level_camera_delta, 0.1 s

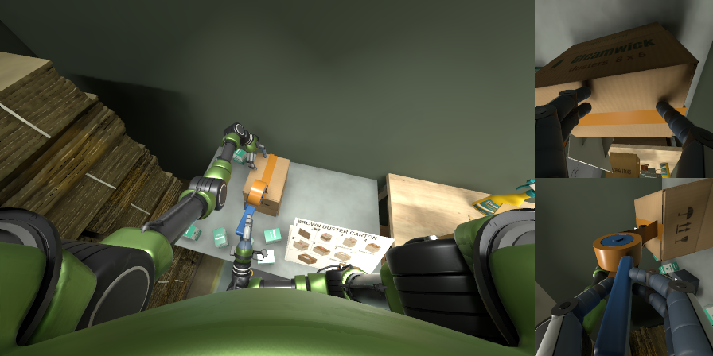R -73 675 203, 6 13 99, -16 98 -12, 16, tips 0 -18 145, 12 15 145, -12 15 145. L -43 801 570, 29 91 -29, 57 8 82, 86, tips 0 52 146, 12 -51 147, -12 -51 147. Base. Head 0 60. Camera 1041, 0 87 50, 100 0 0

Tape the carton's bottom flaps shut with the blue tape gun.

R500501501504501499485t500524488i500484495m500486495 L500510496496500503501t500501501i500500500m500500500 B500500500
